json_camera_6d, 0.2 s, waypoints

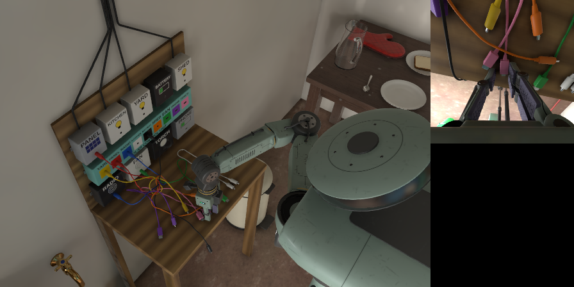R -19 239 1407, 4 66 75, 39 -70 59, 25. Base. Camera 1250, 0 -64 -77
{"arm": {"position": [-0.019, 0.239, 1.407], "rotation": [-0.920, -0.272, 0.283, 0.391, -0.705, 0.592], "gripper": 0.025}, "base": [0.000, 0.000, 0.000]}

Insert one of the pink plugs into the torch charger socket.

{"arm": {"position": [-0.020, 0.241, 1.410], "rotation": [-0.920, -0.267, 0.286, 0.389, -0.703, 0.596], "gripper": 0.026}, "base": [0.000, 0.000, 0.000]}
